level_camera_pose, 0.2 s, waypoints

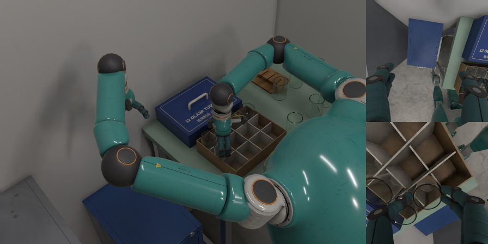R 48 1081 926, 0 100 -1, 10 -1 -100, 58, tips 0 -38 146, 12 36 147, -12 37 147. L -241 893 855, 0 100 0, 71 0 71, 126, tips 0 75 145, 12 -74 147, -12 -74 147. Base. Camera 1968, -6 72 70, 100 8 0
R512770481500600499510499400058t500500500i500500500m500500500 L440723464500600500571500571126t500500500i500500500m500500500 B500500500

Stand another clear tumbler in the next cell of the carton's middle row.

R512770481500600499510499400061t500499500i500503500m500503500
